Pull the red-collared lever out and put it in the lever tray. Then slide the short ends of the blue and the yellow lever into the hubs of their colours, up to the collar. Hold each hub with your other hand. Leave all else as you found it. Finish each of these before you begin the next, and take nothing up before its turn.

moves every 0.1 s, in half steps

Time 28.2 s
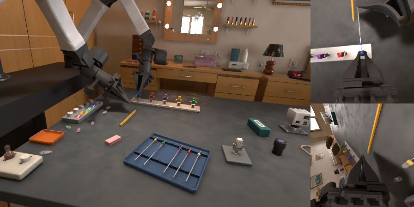C520 R479559408582556507443581515000 L485558437484590459402491517012

R488498532510490504500 L492498488
R484506530506488508500
R484508528
R486506528506488508500
R492494534510490502500 L492498490
R498482538516494498500
R500480540518494496500
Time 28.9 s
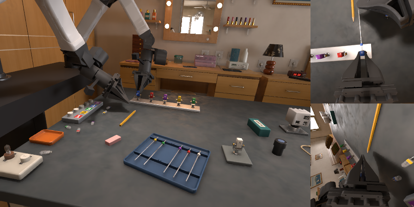C520 R478559408582557508443581515000 L485558437484590459402491517012

R500480540
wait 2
R496492532510496498500
R494500526504498500500
R494500528502500500500
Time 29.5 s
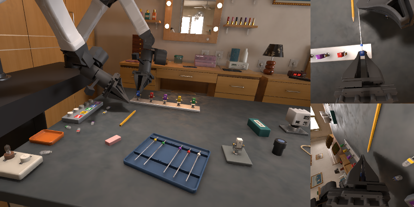C520 R478558409582556509443581516000 L485558437484590459402491517012

R496500532
R496500532
R496502530
R494502528
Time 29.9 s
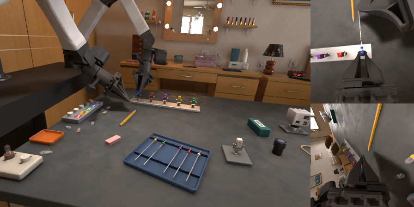C520 R479558410582557508443581515000 L485558437484590459402491517012

R496502528506498498500
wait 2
R496502530510496498500 L490496486494500504500
R496500536 L490496484
R496500538
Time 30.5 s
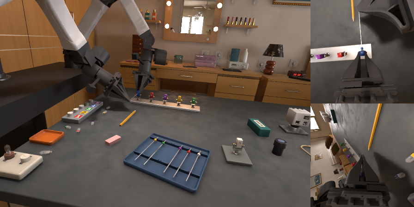C520 R479558411582557507443581515000 L485558437484590459402491517012

R498500540 L490496484
R498500540
hold
R496500536
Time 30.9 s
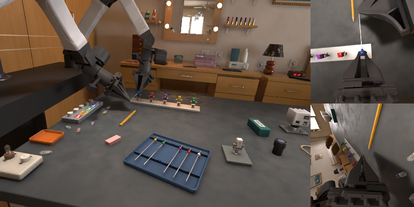C520 R479558412582556507443581515000 L485558437484590459402491517012

R496500538512496500500
R496498544516494498500 L488494480492502504500
R496496552518492498500 L486492476490502506500
R496494554520492498500
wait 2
R498496530510496498500 L494496488494500502494
R500494510504498498526 L500498498498500500494
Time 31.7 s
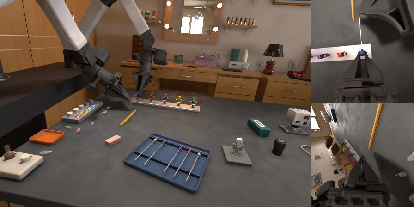C520 R479558412582556507443581514000 L485558436484590459402490517012

R500494504502500498500 L500500500500500500494
hold
L500500500
R498496504 L500500500500500500522
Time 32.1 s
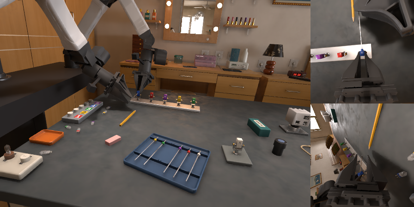C520 R479558412582556507443581515027 L485558437484590459402491517012

hold
hold
hold
R496492504
R486476504502502498500
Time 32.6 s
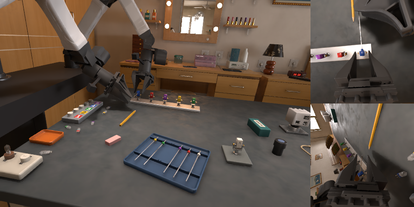C520 R479558412582556507443581515027 L485558437484590459402491517034

R474456504 L500496498
R456440498 L498478496498500500500
R446424488 L498456494
R454422478500502498500 L500436502496502500500
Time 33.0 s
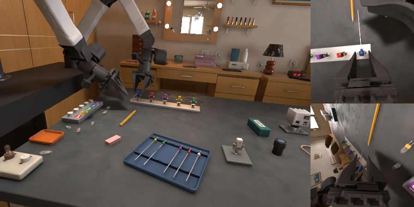C520 R473553412582557508443581514027 L484557437483590459402489517034

R472432468498502502500 L504420510498502496500
R503456444494500516500 L512422518
R529480418488500530492 L514434522
R555498389488502546500 L510452526500500494500
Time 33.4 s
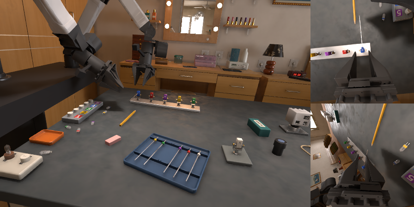C520 R473547406579561507439578513019 L486549438485590458402491517034

R577506367491504558500 L506466522
R583504359499504564500 L504474516
R575500361507504566500 L506478510502502496500
R557500361515502568500
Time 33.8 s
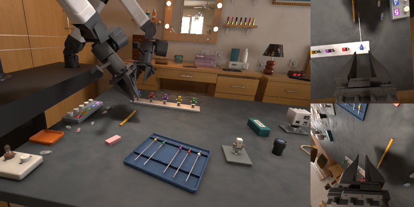C520 R489548383561579499423560519019 L485547440484589458402490517034

R541500366525502568500
R527502362535504566500
R513504360543508564500
R501502362549510558500
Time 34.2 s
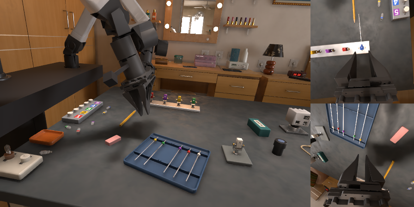C520 R496551359537593506412533533019 L485547440484589458402490517034

R491502370550512552500
R475516392546512546500
R465532414540512538500
R470544448530506526500
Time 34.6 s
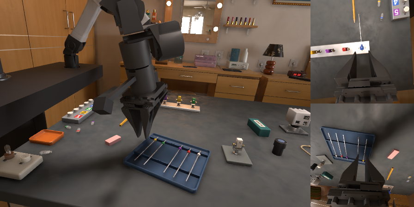C520 R495554338520596520413508548019 L485547440484589458402490517034

R476556478520500518500
R474560498512496514500
R476558506
hold
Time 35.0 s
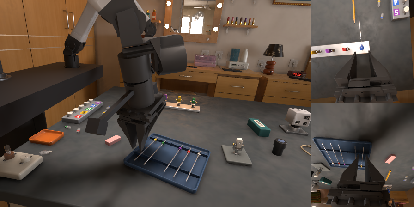C520 R492560336514596525413500549019 L485547440484589458402490517034

hold
hold
R498516504502498502500
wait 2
R506524506502496500500
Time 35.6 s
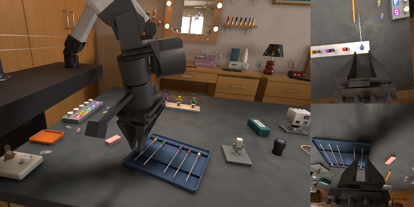C520 R492561336514596526413500548019 L485547440484589458402490517034

R516530510502494498500
R520540510504492498500
R518544510
R506544506502494500500
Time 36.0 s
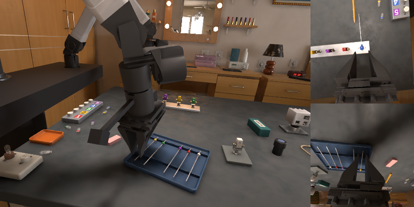C520 R492565336513596526412499547019 L486547440484589458402490517034

R494540504502496504500
R490532502
R488526502502498504482
hold
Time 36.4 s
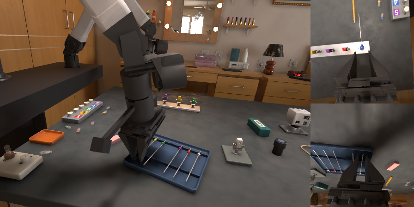C520 R492568336512596526412499547017 L486547440484589458402490517034

hold
hold
R490512502
R500482504502498500500
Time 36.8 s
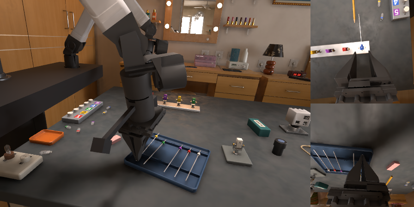C520 R493568337513596527412499547000 L486547440484589458402490517034

R510448506502498496500
R512430506
R514418508502498494500
R522420508504498490500
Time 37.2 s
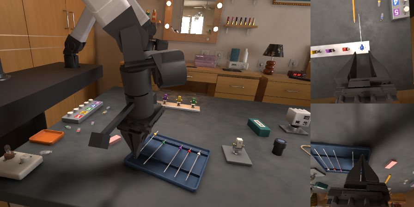C520 R492564337512596526412498547000 L486547440484589458402490517034

R522434508
hold
hold
hold
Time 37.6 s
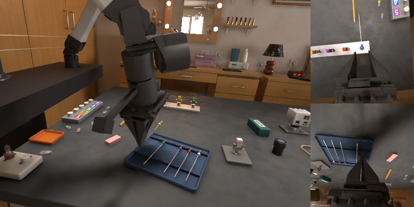C520 R494558337515595527412500547000 L486547440484589458402490517034

hold
R516458504500498492500
R530438504498496486500 L508484506
R570418517486490466500
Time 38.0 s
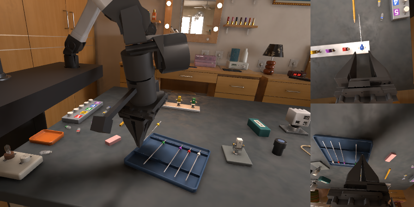C520 R493558337513595527411499547000 L486547440484589458402490517034

R614408535473484444500
R643432571463476426500
R653466603457472416500
R645486627457474412500
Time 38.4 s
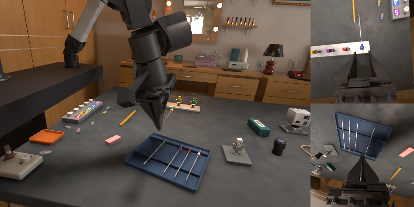C520 R507549345534592518410526537000 L486547440484589458402490517034

R629500639461480414500
R601510633469486420500
R577508621475490428500
R557500597483494436500 L510484506
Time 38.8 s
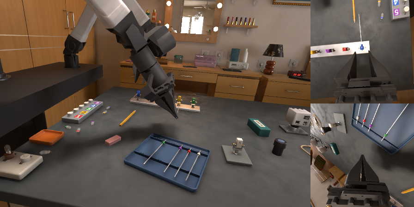C520 R519553366560579511421558519000 L486547440484589458402490517034

R543498580487498444500 L514488506502500492500
R533496580491502444500 L532502500500498486500
R523500586495504444500 L556518493498496478500
R509512588496504450500 L596526487494496460500
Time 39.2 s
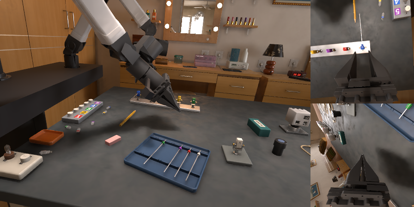C520 R522553379577563509436576514000 L487547440486590458402493517034

R499522588496502460500 L632530483491494444500
R499522576498500472500 L658528479489494432500
R507516558500502482500 L670516478489496426500
R512512536500504490500 L660502475489498430500
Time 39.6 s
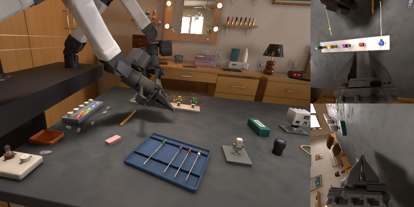C520 R520558392584553510446583511000 L502552439508589456402516515034

R510512520 L640494475489500438500
R508514506500506498500 L608490477492500452500
L576492479492500466500
L552496484494500478500
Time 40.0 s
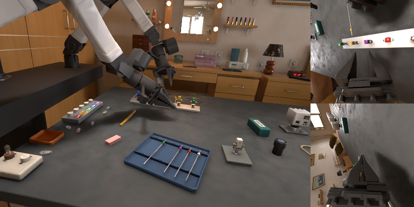C520 R522557395586551510448585513000 L518551437529584454409540514034

R498520496 L536500486494500486500
hold
hold
hold
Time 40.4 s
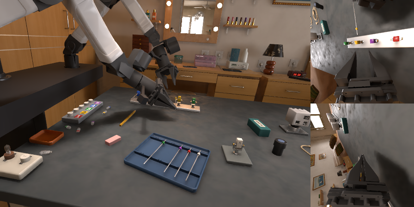C520 R522558395586551510448585513000 L521550436534582453411544513034

hold
L502512492500500508500
L494520492502498518500
L496524486504498528500
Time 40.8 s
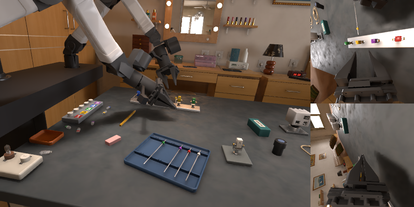C520 R522557395586551510448585513000 L522550436533582453411543513034

L498528480506498538500
L502528474508500542500
L502528470510500544500
L496524470510500544500
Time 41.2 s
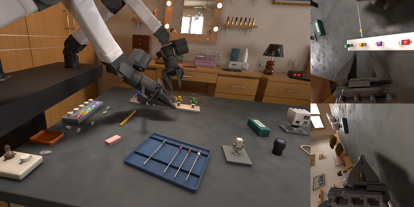C520 R522557395586551510448585513000 L527551432523586455406532515034

L488524468512500544500
L482524472512500542500
L482524474510500536500
L484532480
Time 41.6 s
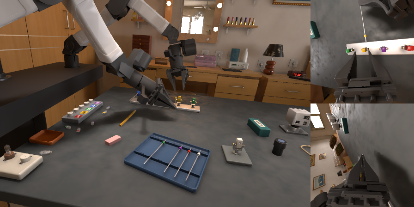C520 R522557395586551510448585513000 L529551427511590458403520517034

L488540484
L492552490506500516500
L498558494506500512489
L504552496504500506500
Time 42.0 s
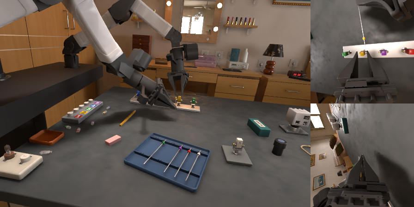C520 R522557395586551510449585513000 L529555426506591459403514517023

L508542496504500502500
L508532496502498500500
L510522496
hold
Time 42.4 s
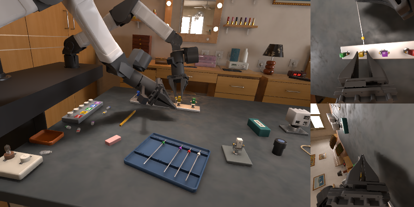C520 R522557395586551510449585513000 L529558426505591459402513517023

hold
hold
hold
R494522494494508504500 L502512498502500500497
R492524492490512504500 L498508500502500500496
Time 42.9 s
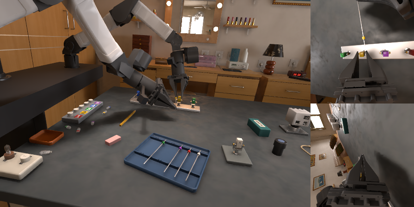C520 R522557395586551510449585513000 L529558426506591459402514517021

R490526494486518506500 L498506502
R490526496484520506500 L498506502502500500497
R488526500484518506500
R490526500484516506500 L498506500502500502497
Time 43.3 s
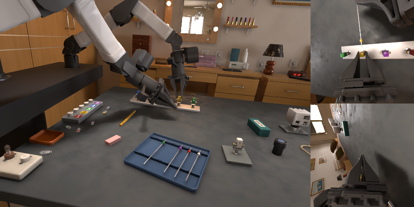C520 R523557396586551502449585514000 L529558426507591459403515517014

R490526498
R494526496490510504500
R492524494
R492522494
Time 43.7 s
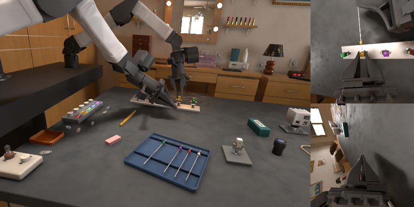C520 R523558397586552498449585513000 L529558426507591459403515517014

hold
R494520498
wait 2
R494520500 L496506502
R494522504 L498506502502500500500
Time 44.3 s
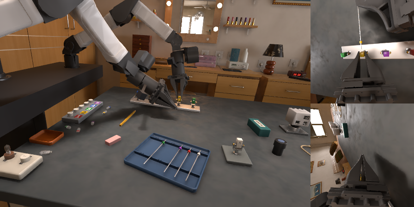C520 R523558397585552497449585513000 L529558426507591459403515517014

R494522506
R494522510
R494520508
R494520506
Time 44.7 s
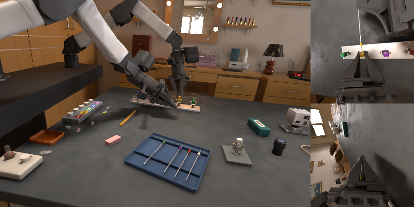C520 R523558398585552497449585513000 L529558426507591459403515517014

R494520502
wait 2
R498506514504494502500 L494504490498502502500
R502496528510490502500 L490500480496504504500
R498504530508486506500 L488500480
R490514530506484510500 L488500480
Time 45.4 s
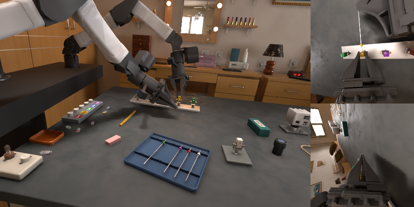C520 R523558399585552498448585513000 L529558426507591459403515517014

R490516530
R490512530
R498496534510488502500
R504482538514490498500
R506480538514490496500
hold
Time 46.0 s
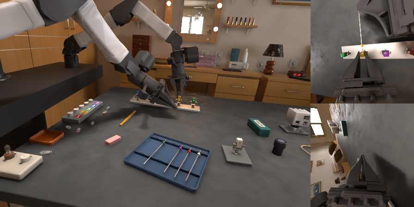C520 R523559399585553499448584513000 L529558426507591459403515517014

R506480538
R506480538514490496500
hold
R504482536512492496500
R498494532506494498500
R492506528502498500500 L488500480
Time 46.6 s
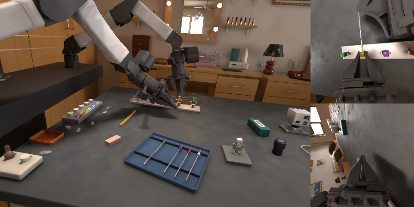C520 R523559400585553500448584514000 L529558426507591459403515517014

R490508530500498502500
R490508534
R492508534
R492508534502498500500
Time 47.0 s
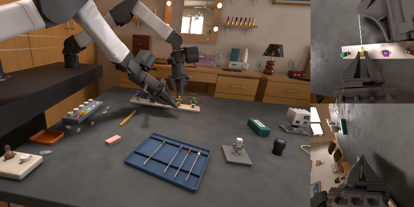C520 R524558401585553499447584513000 L529558426507591459403515517014

R492508532
hold
hold
L488500478
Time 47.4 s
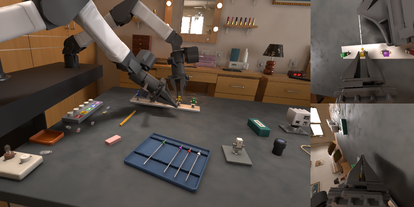C520 R524558402584554497447584512000 L529558426507591459403515517014

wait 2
R492510534508494500500 L486500476494504504500
R492508540 L486498472
R492508542510494500500 L484498472492506504500
R492510544
R492510546
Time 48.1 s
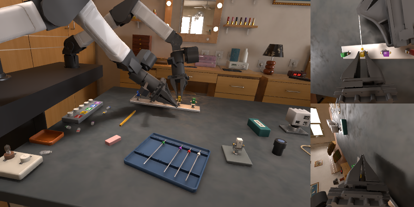C520 R523558402584554497447584512000 L529558426507591459403515517014

R494512548512492498500
R494510550
R494510552 L484498470
R495508560516488498500 L482498464
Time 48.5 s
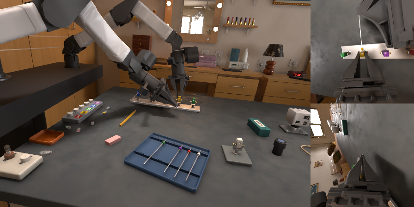C520 R523558402584554495447584511000 L529558426507591459403515517014

R495504566520486498500 L480496458488508506500
R495504566
L480496458
hold
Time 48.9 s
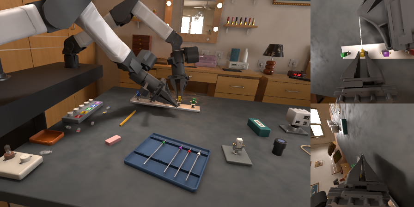C520 R524558403584554496447584512000 L529558426506591459403514517014

hold
R494500532512494498500 L488500478496504504500
R494498510506500498500 L496506496500502502500
R494500504504502498500 L496506500502500500500
L496506500
R494500506 L496506500
R494502508 L496506498
R492506522506496498500 L492504486498504502500
R490510536508494500500 L486500476494504504500
R490512540510492500500 L486500474494506504500
R492512542
L486500474
R492510542 L484500474
